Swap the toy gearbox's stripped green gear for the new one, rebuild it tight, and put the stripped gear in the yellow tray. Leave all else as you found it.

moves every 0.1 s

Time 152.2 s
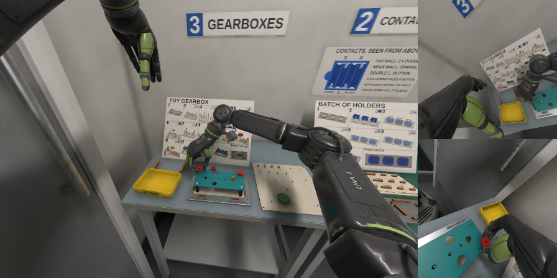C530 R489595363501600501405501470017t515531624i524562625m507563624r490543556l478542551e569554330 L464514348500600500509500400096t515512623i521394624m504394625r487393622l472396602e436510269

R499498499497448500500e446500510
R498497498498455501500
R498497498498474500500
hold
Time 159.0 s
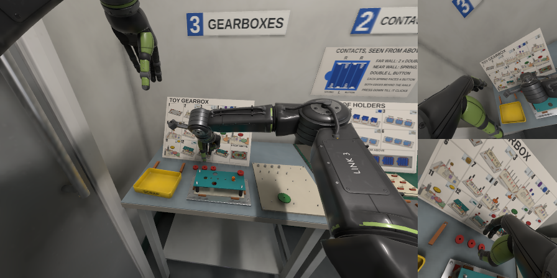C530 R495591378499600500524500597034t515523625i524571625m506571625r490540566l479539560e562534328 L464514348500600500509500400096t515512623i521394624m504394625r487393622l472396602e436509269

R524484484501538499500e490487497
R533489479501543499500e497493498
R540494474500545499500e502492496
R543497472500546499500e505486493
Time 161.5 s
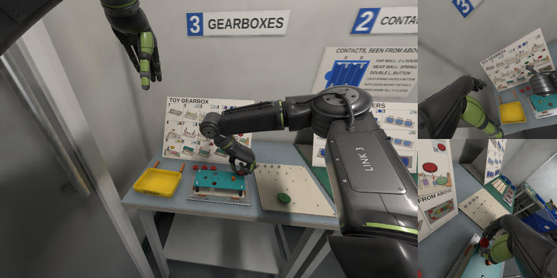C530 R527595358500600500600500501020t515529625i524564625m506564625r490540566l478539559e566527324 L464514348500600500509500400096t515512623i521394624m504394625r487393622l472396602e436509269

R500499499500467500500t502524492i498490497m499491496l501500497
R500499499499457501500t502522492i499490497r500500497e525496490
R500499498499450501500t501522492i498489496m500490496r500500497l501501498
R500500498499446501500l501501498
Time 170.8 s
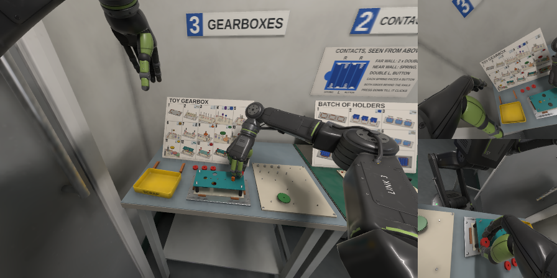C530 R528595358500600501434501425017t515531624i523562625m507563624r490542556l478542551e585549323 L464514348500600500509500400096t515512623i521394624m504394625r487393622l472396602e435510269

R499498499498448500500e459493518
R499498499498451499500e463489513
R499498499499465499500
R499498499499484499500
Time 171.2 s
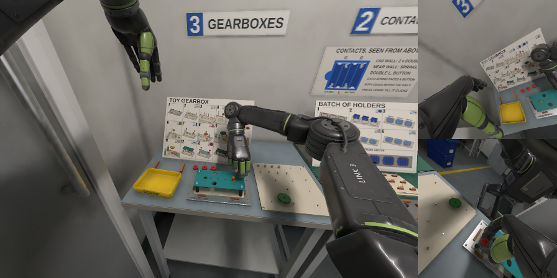C530 R528595358500600501507501400017t515531624i523563625m507563624r490542556l478542551e572545328 L464514348500600500509500400096t515512623i521394624m504394625r487393622l472396602e436510269

hold
Rt500514496i499494498m499493498r500501499
Rt500513496
R499499498500504500500t500506498i500497499m500497499
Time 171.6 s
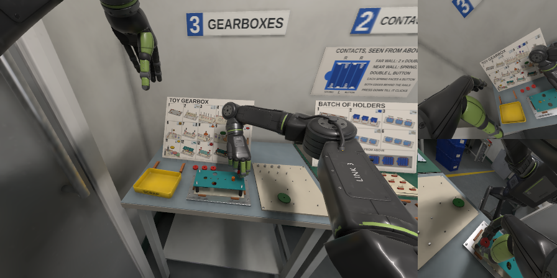C530 R528595358500600500510500401017t515531624i523563625m506564625r490543556l478542551e570544329 L464514348500600500509500400096t515512623i521394624m504394625r487393622l472396602e436510269

R499499498500511500500t500499500i500501500m501500500r500499501
R499499498501524500500t500498500i500502500m501502500e513500496
R499499498501540500500t500496500i500505500m500504500
R499499498501550499500e534501485
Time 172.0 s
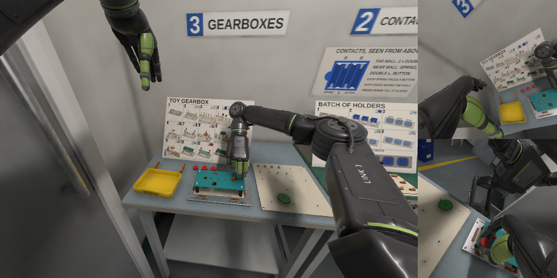C530 R528596358500600501474500403023t514528624i524565625m507566625r490541556l478542551e577545326 L464514347500600500509500400096t515512623i521394624m504394625r487393622l472396602e436510269

R500499498501553499500t501498500
R499498498501553500500t501498500m500501500r500499502l500499502
R499498498501553500500e542505473
R499499498501553500500i500501500m500501500r500499504l500499503
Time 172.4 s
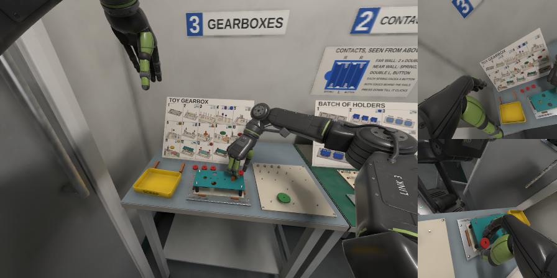C530 R528595358501600500413501451028t515525624i524568625m507568625r490541558l478541552e594546317 L464514347500600500509500400096t515512623i521394624m504394625r487393622l472396602e435510269

R498499498502553499500r500499503
R498500498502550499500r500500506l501498504
R499499498502547500500
R499499499501545500500l500500502e517505481
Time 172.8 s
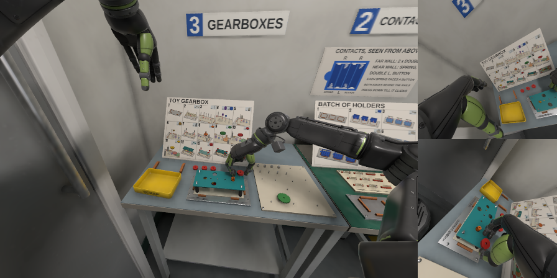C530 R527595358501600500403501524029t515525624i524569625m507569625r490540564l479539556e607550305 L464514348500600500509500400096t515512623i521394624m504394625r487393622l472396602e435510269

R499499499501544500500r500500502l500500502
R499499499501543499500
R500499499501544499500
R500498500502544499500i500501501l500500502
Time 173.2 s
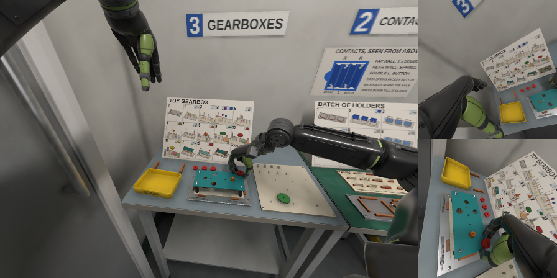C530 R527595358500600500437501578029t515525624i524569625m507569625r490540566l478539558e609551302 L464515348500600500509500400096t515512623i521394624m504394625r487393622l472396602e435510269

R500498500502546499500
R500498500501550499500e478489523
R500497500501552499500
R499498500502553499500l501500500e462479530
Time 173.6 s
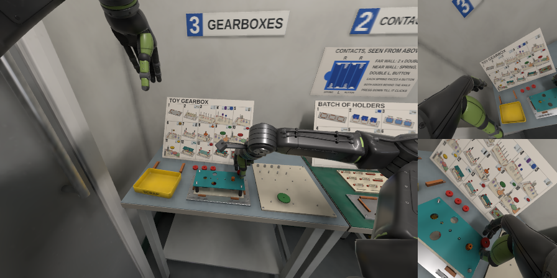C530 R527595358500600499504501600030t515525624i524570626m507569625r490540566l478539560e600546311 L464514348500600500509500400096t515512623i521394624m504394625r487393622l472396602e435510269

R499497500502554499500e455475529
R500497499501554498500
R500498498500553498500e455481521
R500500498500553499500e456479515
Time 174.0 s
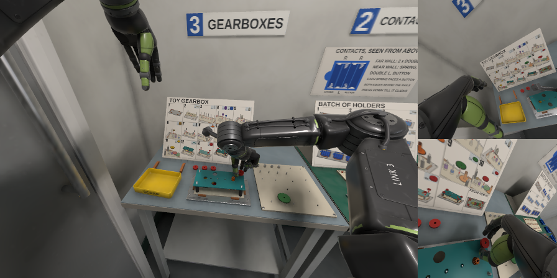C530 R527595358499600500575500567030t515525624i524570626m507569625r490540566l479539560e582536322 L464514348500600500509500400096t515512623i521394624m504394625r487393622l472396602e436510269

R500499499501553499500e458478510
R500499499501553498500e463485508
R500498498501545499500e471489505
R499499498500524500500
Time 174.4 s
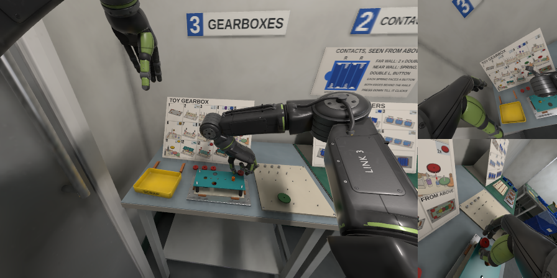C530 R527595358500600500600500504030t515525624i524570626m507569625r490540566l479539560e566529325 L464514348500600500509500400096t515512623i521394624m504394625r487393622l472396602e436510269

hold
hold
R500499499500500500500
hold
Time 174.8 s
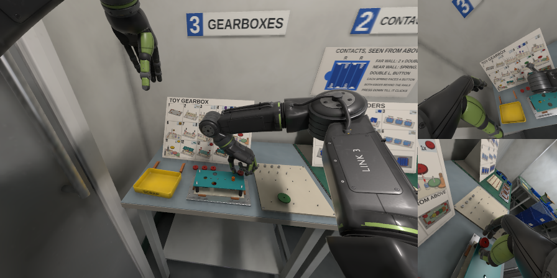C530 R527595358500600500600500491030t515525624i524570626m507569625r490540566l479539560e565529325 L464514348500600500509500400096t515512623i521394624m504394625r487393622l472396602e436510269

Rt500504500i500493499m500496500
hold
R500499499500499500500i500494500m500496501
R500499499500498500500t500503500i500497500m500496500
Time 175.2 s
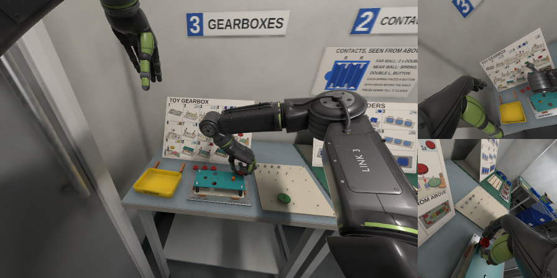C530 R527595358500600500600500491022t515528624i524564625m507565625r490540566l479539560e566529325 L464514348500600500509500400096t515512623i521394624m504394625r487393622l472396602e436510269

R499499498500496500500t499500500i499500500m500499500
R499498498500493500500t500507498i499497498m500497498r500500499l500500499
R499499499500487500500t501514496i499494498m499494497r500500497l500500497
R500499499500476500500t502517495i499492498m499493497
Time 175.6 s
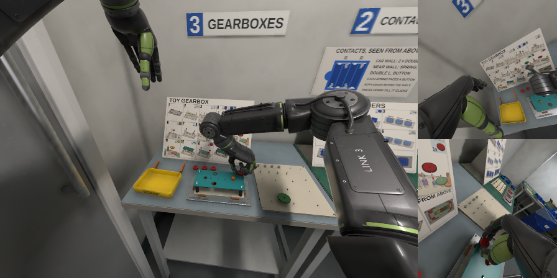C530 R527596358500600500600500503018t515530624i524563625m506563625r490540565l479539559e567529325 L464514348500600500509500400096t515512623i521394624m504394625r487393622l472396602e436510269

R500498499500464500500t501515496i499492498r500500497l501500497e518495492
R500499498499454500500t501515495i499491497m500493497r500500497l501501498
R500500498499449501500t500516495l501501498
R500500498498446501500r500500497l500500498
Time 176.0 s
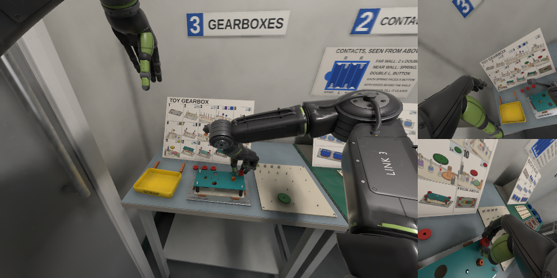C530 R527596358500600500583500555017t516531623i524562625m506563624r490540561l479540556e579529321 L464514348500600500509500400096t515512623i521394624m504394625r487393622l472396602e436510269

R499500498498445501500e550526481
R499501498499446501500m500493498r500501497l500500498
R500501498499447501500
R499501498499448501500
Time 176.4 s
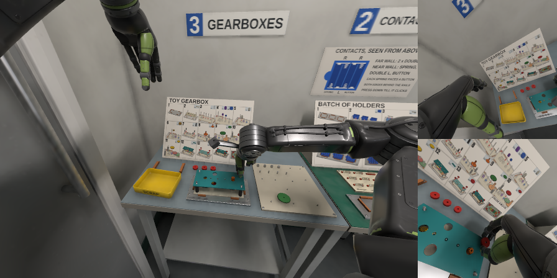C530 R527595358500600500507500600017t515531624i524562625m506563625r490541558l479540553e599540311 L464514348500600500509500400096t515512623i521394624m504394625r487393622l472396602e436510269

R499502498498450501500i498492498r499501499l500501498
R499502498498453501500
R499502498498456501500
R499502498498458502500r500501499l500501499
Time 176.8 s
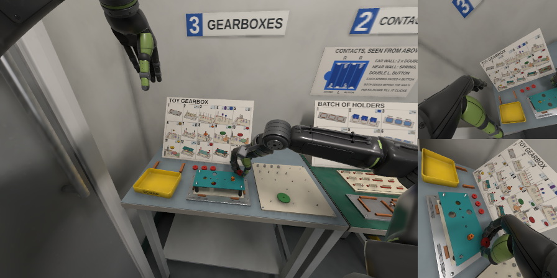C530 R527595358501600501440500580017t515531624i523561625m506563625r490541557l478541551e609550303 L464514348500600500509500400096t515512623i521394624m504394625r487393622l472396602e435510269

R499502498498458502500
R500502498498458501500
R500502498498456501500
R499501498498455501500e485504519
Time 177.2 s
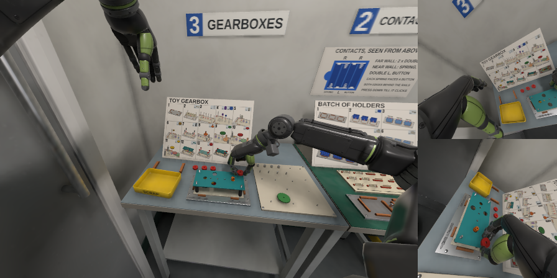C530 R528595358501600501404500529017t514530624i523561625m506562624r490542556l478542551e608550304 L464514348500600500509500400096t515512623i521394624m504394625r487393622l472396602e435510269

R499501499497452501500
R500501499497448501500
R499500499498446501500
R499500499498445500500
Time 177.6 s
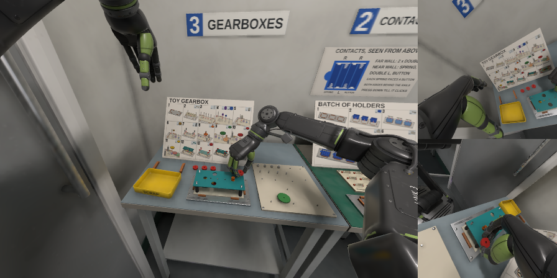C530 R528595358500600501410500456017t515530624i523561625m506562624r490542556l478542551e596551316 L464514348500600500509500400096t515512623i521394624m504394625r487393622l472396602e435510269

R499500500498445500500e455492529
R499499500498445500500
R499498500498447500500e456493521
R499499500498450499500
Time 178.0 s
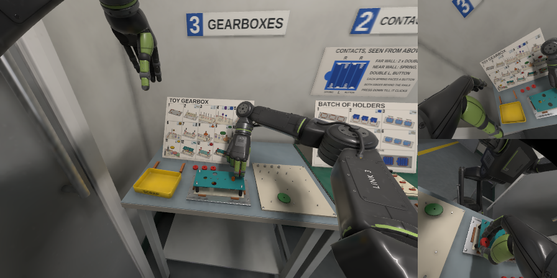C530 R528595358499600501471500404017t516530624i524562625m506562625r490542556l478542551e578548326 L464514348500600500509500400096t515512623i521394624m504394625r487393622l472396602e436510269

R499498499499458499500
R499498499499477499500
R499498499499493499500
hold
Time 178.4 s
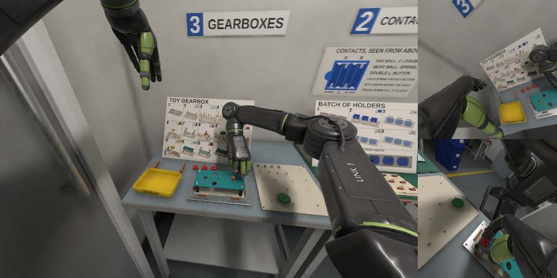C530 R528595358500600500510500401017t516531624i524562625m506563625r490542556l478542551e571544329 L464514348500600500509500400096t515512623i521394624m504394625r487393622l472396602e436510269

R499499499500500500500
R499499499500502500500t500510497i499494498m500496498r500501500
R499499499500508500500t500502500i500499500m500499500r500501500
R499499498501518500500t500498500i500501500m500501500r500499500
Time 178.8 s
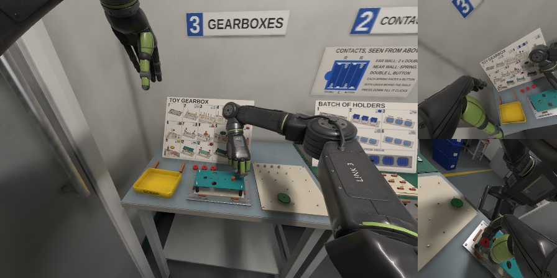C530 R528595358500600500505500400018t515530624i524563625m506563625r490543556l478542551e571545329 L464514348500600500509500400096t515512623i521394624m504394625r487393622l472396602e436509269

R499499498501534500500t500497500i500504500m500503500r500499500e521499492
R499499498501546499500t500496500i500505500m500504500
R500499498501551499500m500504500
R499498497501553500500i500503500r500500502l500499501e543504477
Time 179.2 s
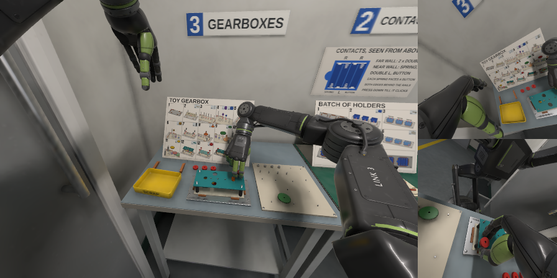C530 R528595358501600500446501416026t515526624i524567626m506567625r490542556l478542551e583545323 L464514348500600500509500400096t515512623i521394624m504394625r487393622l472396602e436510268

R499498497501553500500m500502500r500500503l500499503
R499498498501553500500r500500503
R499499498502553499500t500499500r500500504l501499503e538506469
R499500498502552499500l500500502
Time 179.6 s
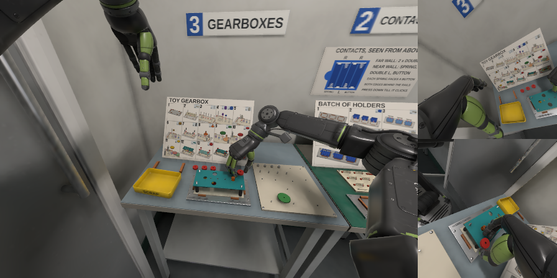C530 R528595358501600500402501481029t515525624i524569625m506569625r490542560l478541554e600547311 L464514348500600500509500400096t515512623i521394624m504394625r487393622l472396602e436509269

R498499498501549500500r500500503l500500502
R499499499501546500500l500500502
R499499499502544499500r500500502
R499499499502543499500r500500502l500500502
